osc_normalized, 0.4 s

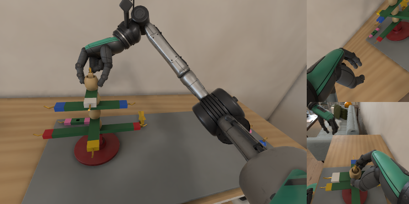R 573 -133 279, -43 35 -84, 64 77 -1, 30, tips 15 23 124, 24 67 126, 6 67 126, -10 42 57, -22 42 51. L 524 200 246, 0 0 -100, -85 52 0, 26, tips 15 -27 124, 24 -67 125, 6 -68 125, -10 -40 66, -22 -39 60. Base. Head -34 21. Camera 184 -52 460, 67 -53 -53, -55 -83 13

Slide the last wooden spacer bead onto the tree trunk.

[0.008, -0.011, 0.021, 0.000, 0.000, 0.000, 0.26, -0.002, -0.055, 0.007, 0.002, 0.040, 0.007, 0.000, 0.035, 0.007, 0.000, 0.000, 0.000, 0.000, 0.000, 0.000, 0.000, 0.000, 0.000, 0.000, 0.000, 0.000, 0.46, 0.000, 0.000, 0.000, 0.000, 0.000, 0.000, 0.000, 0.000, 0.000, 0.000, 0.000, 0.000, 0.000, 0.000, 0.000, 0.000, 0.000, 0.000, 0.000, 0.000]
